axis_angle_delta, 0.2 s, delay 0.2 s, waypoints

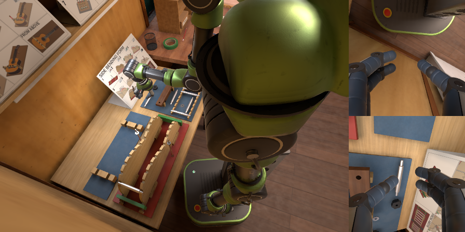R 415 -394 930, 28 -11 -95, 94 -15 30, 26, tips 0 -22 145, 12 22 147, -12 21 147. L 35 220 661, 0 0 -100, -100 0 0, 34, tips 0 26 146, 12 -25 147, -12 -25 147. Base. Camera 167 391 1846, 6 -56 -83, -99 4 -10

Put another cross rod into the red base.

right position: -0.3 -4.9 -2.6; rotation: 0.30 0.46 -0.84 17.1; gripper: 2.7; thumb: 0.0 0.0 0.0; index: 0.0 0.0 0.0; middle: 0.0 0.0 0.0
left position: 0.0 0.1 0.0; rotation: 1.00 0.04 0.00 0.1; gripper: 3.4; thumb: 0.0 0.0 0.0; index: 0.0 0.0 0.0; middle: 0.0 0.0 0.0
base: 0.0 0.0 0.0
